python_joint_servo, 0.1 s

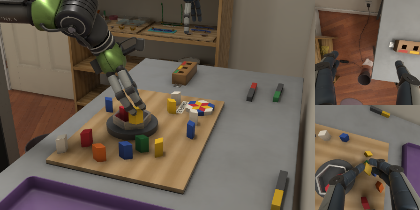R joints -13 -8 98 30 -68 68, 502 -95 123, 54 -8 -84, 25 -93 25, 11, tips 0 -15 146, 12 11 146, -12 15 147. L joints 51 25 64 27 -113 43, 433 584 147, 7 7 -99, 2 -100 -7, 126, tips 0 75 145, 12 -74 147, -12 -74 147. Torso joints 843. Camera 816 -798 491, -32 84 -43, 94 35 0
right.servo_j([-0.234, -0.140, 1.704, 0.530, -1.186, 1.185])
right.gripper.move(0.011)
right.move_thumb(0.000, -0.015, 0.146)
right.move_index(0.012, 0.011, 0.146)
right.move_middle(-0.012, 0.015, 0.147)
left.servo_j([0.895, 0.434, 1.113, 0.471, -1.975, 0.754])
left.gripper.move(0.126)
left.move_thumb(0.000, 0.075, 0.145)
left.move_index(0.012, -0.074, 0.147)
left.move_middle(-0.012, -0.074, 0.147)
torso.move(0.843)

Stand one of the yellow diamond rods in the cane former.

right.servo_j([-0.251, -0.161, 1.730, 0.584, -1.295, 1.027])
right.gripper.move(0.007)
right.move_thumb(0.000, -0.012, 0.144)
right.move_middle(-0.012, 0.012, 0.146)
